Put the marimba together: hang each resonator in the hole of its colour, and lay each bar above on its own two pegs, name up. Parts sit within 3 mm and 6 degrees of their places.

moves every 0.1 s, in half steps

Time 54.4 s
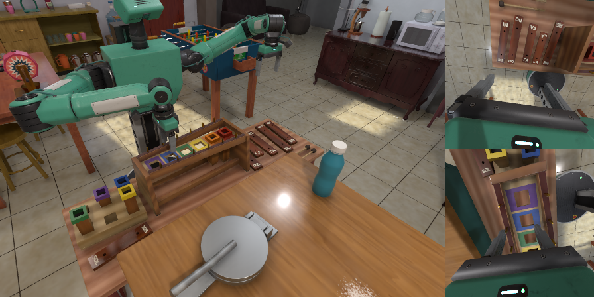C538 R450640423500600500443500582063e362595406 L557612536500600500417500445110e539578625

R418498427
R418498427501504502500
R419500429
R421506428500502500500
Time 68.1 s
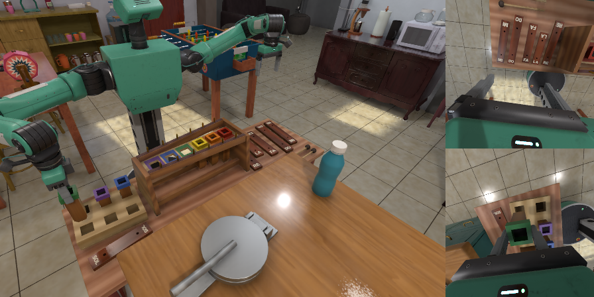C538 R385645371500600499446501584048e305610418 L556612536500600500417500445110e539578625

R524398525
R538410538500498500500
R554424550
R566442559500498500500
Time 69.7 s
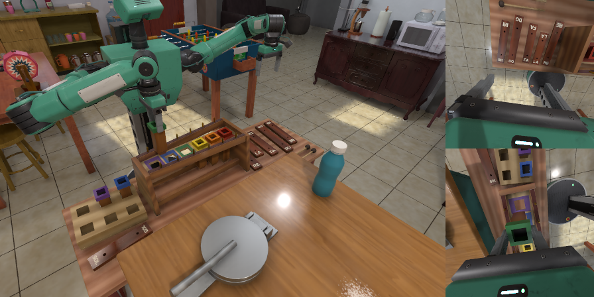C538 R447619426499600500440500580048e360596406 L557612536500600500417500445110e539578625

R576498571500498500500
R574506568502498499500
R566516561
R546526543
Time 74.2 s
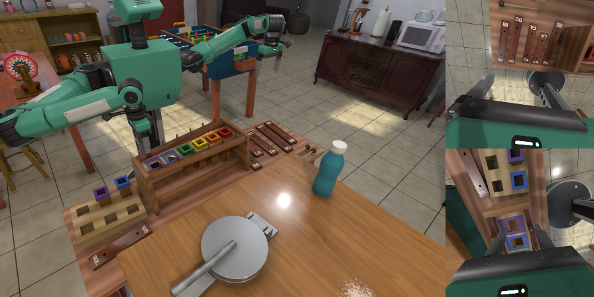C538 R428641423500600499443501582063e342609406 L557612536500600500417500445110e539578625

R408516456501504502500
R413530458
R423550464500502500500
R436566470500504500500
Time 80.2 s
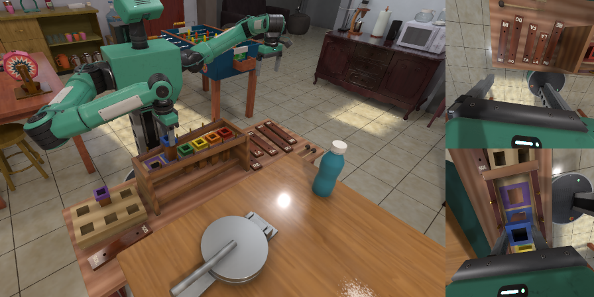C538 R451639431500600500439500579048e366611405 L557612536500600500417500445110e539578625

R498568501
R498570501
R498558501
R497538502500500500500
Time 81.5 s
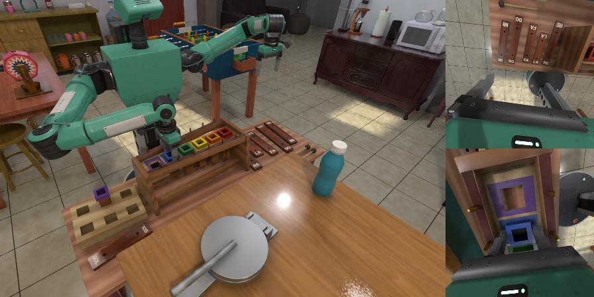C538 R452659431499600500439500579055e364620406 L557612536500600500417500445110e539578625

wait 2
R497494499
R497480499
R496462500
R493436500
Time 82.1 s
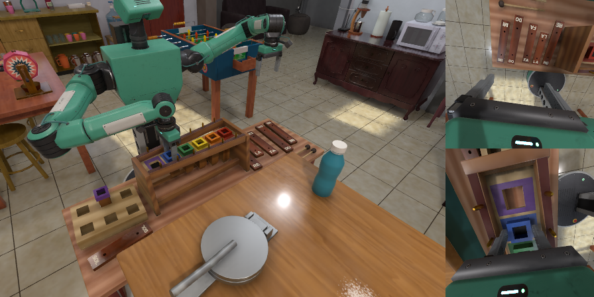C538 R451656431499600500439500579055e364618405 L557612536500600500417500445110e539578625

R486418496
R470426488
R450448478
R431480468500502500500
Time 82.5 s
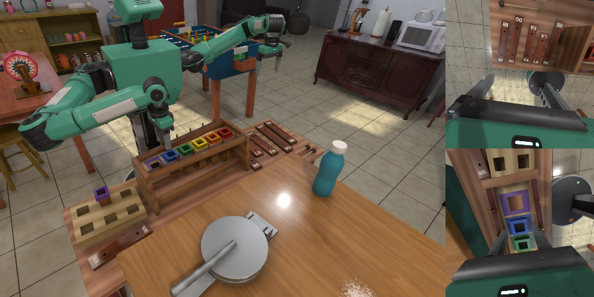C538 R446640428500600500439500579055e359611405 L557612536500600500417500445110e539578625

R417508460500504500508
R410528457500504500500
R409536455500504500500
R409540458500504500500
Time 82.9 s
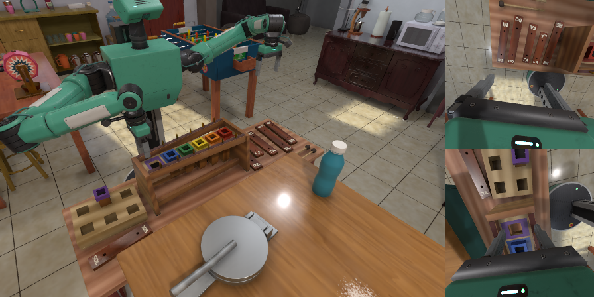C538 R427645419500600500441500581063e339614406 L557612536500600500417500445110e539578625

R409540458500506500500
R410540457
R410540457500504500500
R411542459500504500500
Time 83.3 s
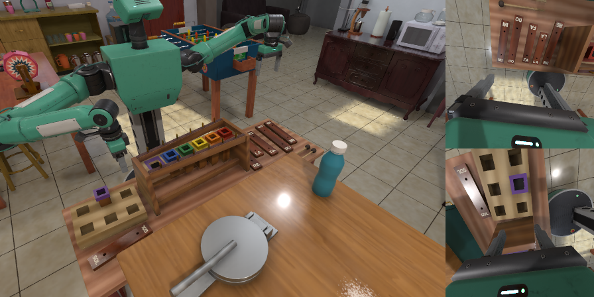C538 R408654410500600500444500583063e317618413 L557612536500600500417500445110e539578625

R412544461500504500500
R421552463500504500500
R433556467
R456552479
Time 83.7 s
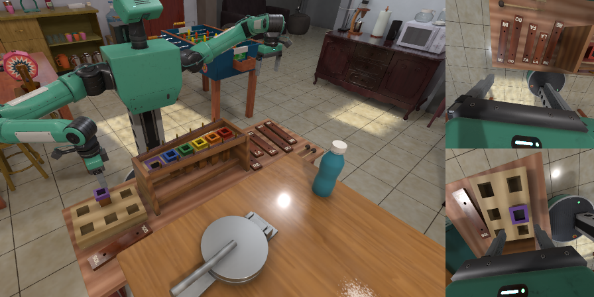C538 R391665402500600500446500584063e301619421 L556612536500600500417500445110e539578625

R476542491
R491526496
R497512499
hold
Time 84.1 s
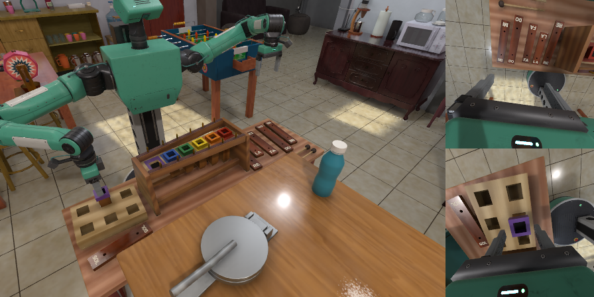C538 R388672400500600500446500584063e298621423 L556612536500600500417500445110e539578625

hold
hold
R499508503
R499520503498500501500
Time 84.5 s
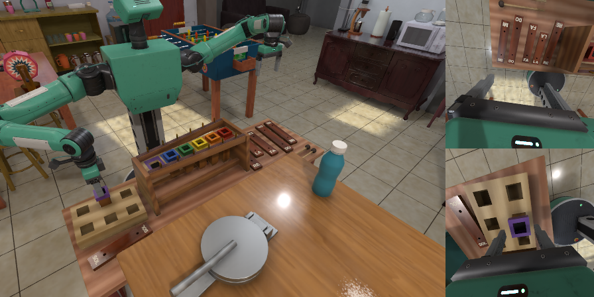C538 R388673400500600500446500584063e298621423 L556612536500600500417500445110e539578625

R498532501
R498538501
R499530503
R500516500500502500477
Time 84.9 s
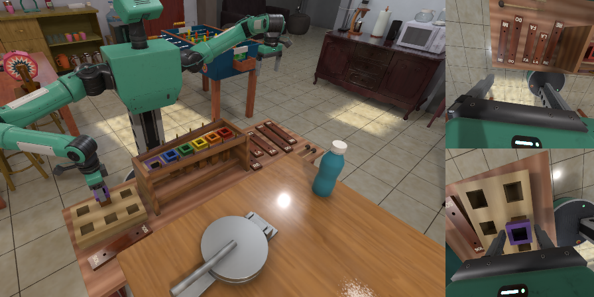C538 R388680400500600499446500584063e298623424 L556612536500600500417500445110e539578625

R500506500
hold
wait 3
R498496501
R498484501
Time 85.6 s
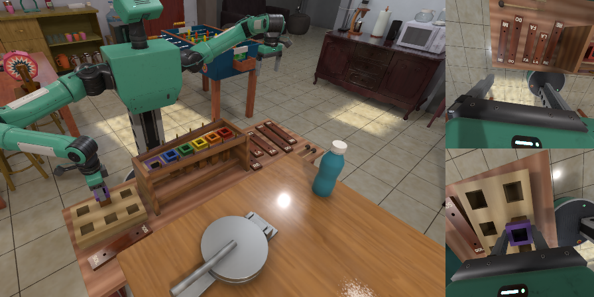C538 R388680400499600500447500585048e299623423 L556612536500600500417500445110e539578625

R498464501
R498436501
R499414503
R505402504
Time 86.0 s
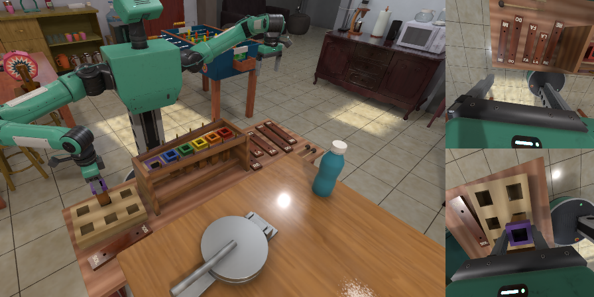C538 R388671400500600499447500585048e298620423 L556612536500600500417500445110e539578625

R513400506500498500500
R523400512
R535406517500496500500
R550414522
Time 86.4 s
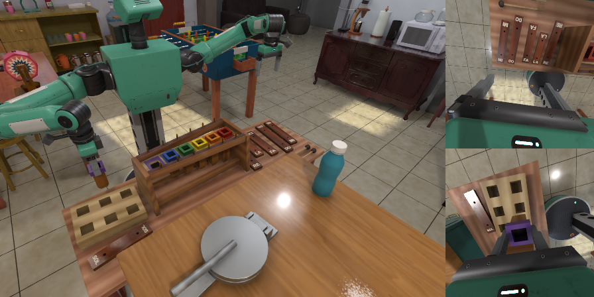C538 R393647402500600499445500584048e305616418 L556612536500600500417500445110e539578625

R562422527500496500500
R571434531500494500500
R578446535500494500500
R584456537500494500500
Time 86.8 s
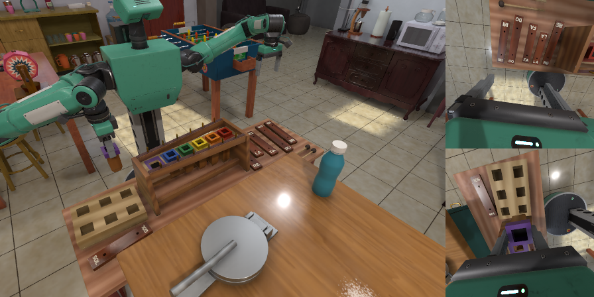C538 R409633409499600499442500582048e323612410 L557612536500600500417500445110e539578625

R587462538500494500500
R588472539502496499500
R586482540502496499500
R576500535499496498500
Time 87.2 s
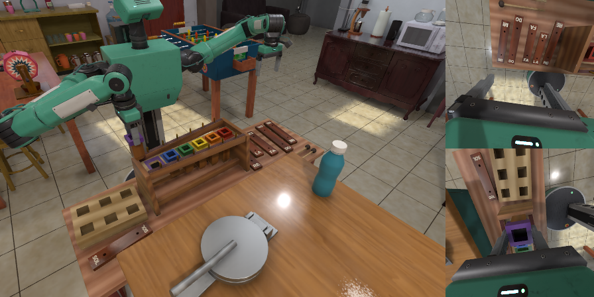C538 R428627417499600500439499579048e344609405 L557612536500600500417500445110e539578625

R562518527499498498500
R538532517
R515534510
R502524503
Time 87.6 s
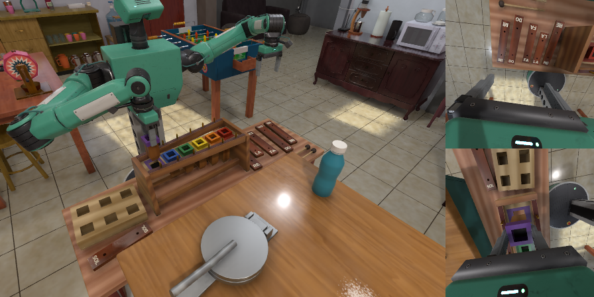C538 R438632421499600500439500579048e353611405 L557612536500600500417500445110e539578625

R498512501
hold
hold
hold
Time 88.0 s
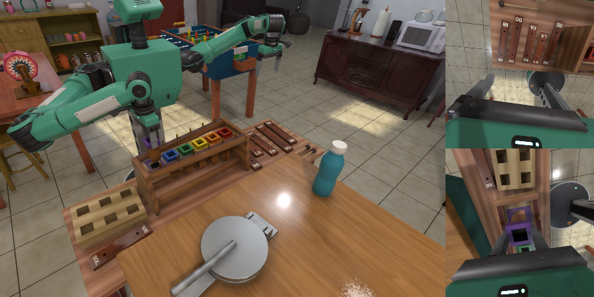C538 R438634421500600500439500579048e353612405 L557612536500600500417500445110e539578625

hold
R496500500
R496512500
R496524498
R496534498
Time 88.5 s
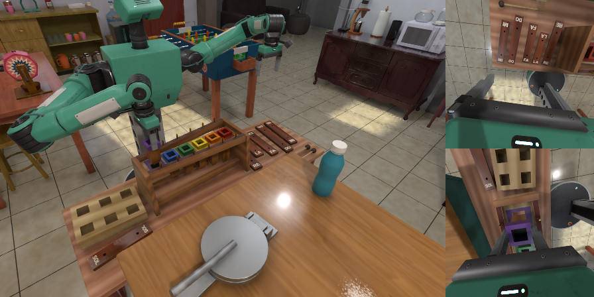C538 R438637421500600500439500579048e352614405 L557612536500600500417500445110e539578625

R497538499
R498544501
R498550501
R496558500
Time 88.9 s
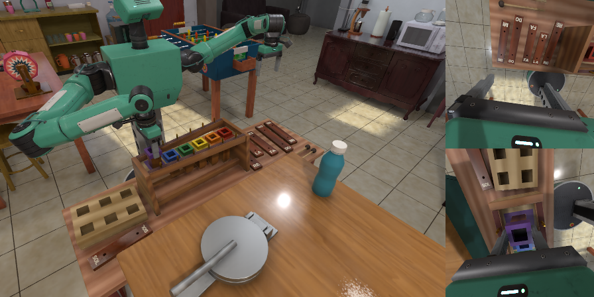C538 R438647421500600500439500579048e351619405 L557612536500600500417500445110e539578625

R497560502
R498548501
R498532501
R498518501
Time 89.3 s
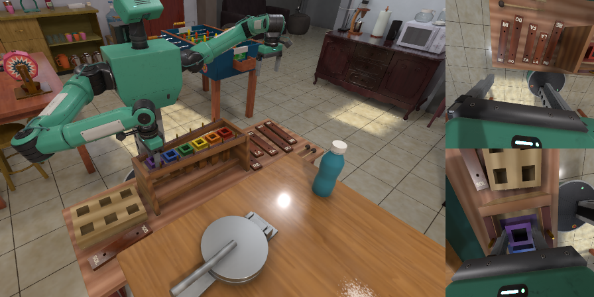C538 R438657421500600500439500579048e349624406 L557612536500600500417500445110e539578625

R497508499
hold
hold
R498500501500502500510
